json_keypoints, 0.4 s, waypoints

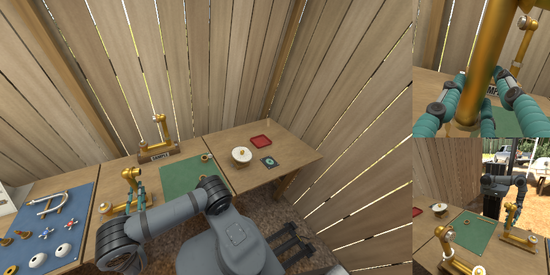R 488 303 157, 99 -13 5, -11 -50 86, 45. Base. Camera 17 134 810, 69 -31 -66, -41 -91 0
{"arm": {"points": [369.1, 318.1, 151.4, 491.5, 319.0, 129.3, 484.5, 286.6, 185.5]}, "base": [0.0, 0.0, 0.000]}

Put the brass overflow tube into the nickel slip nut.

{"arm": {"points": [369.0, 317.3, 141.5, 490.7, 315.3, 124.3, 485.0, 288.7, 170.6]}}
